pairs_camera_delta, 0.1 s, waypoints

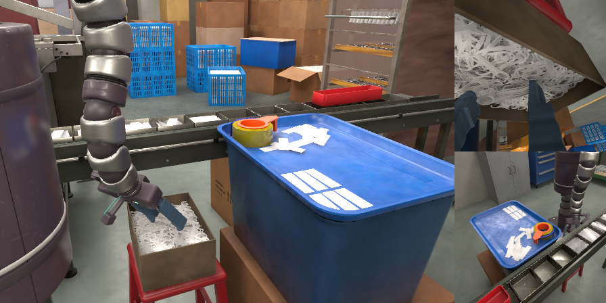R -210 189 1033, 19 55 81, -92 -20 35, 80. Camera 1056, 1 -93 -37

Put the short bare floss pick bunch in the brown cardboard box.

position x=+0 y=+7 z=+3 rotation rx=-0.6 ry=-0.4 rz=-0.4 grip=-4
